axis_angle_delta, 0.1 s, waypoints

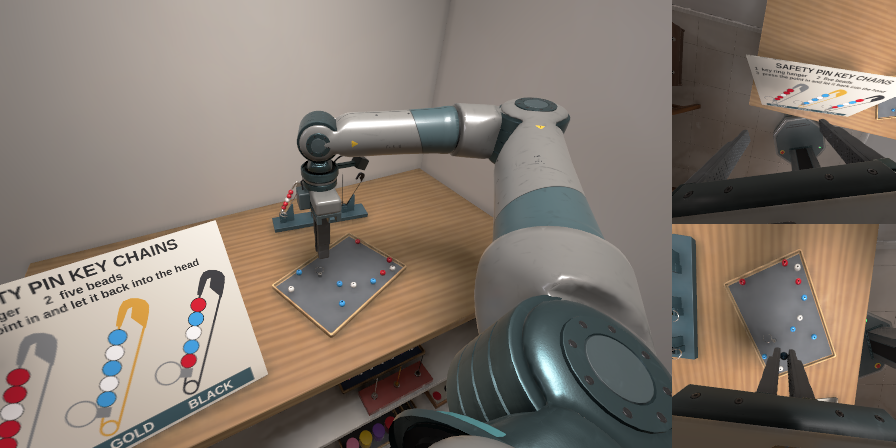R 488 -433 936, 0 0 -100, -85 52 0, 14. L 514 94 1172, 0 0 -100, 0 -100 0, 128. Base. Head -48 37. Camera 113 -66 1401, 54 -59 -60, -74 -67 0

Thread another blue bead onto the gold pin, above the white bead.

right position: 2.9 -2.3 2.7; rotation: -0.02 1.00 0.02 0.4; gripper: 1.1
left position: 0.0 0.0 0.0; rotation: -0.66 -0.75 0.05 0.1
base: 0.0 0.0 0.0
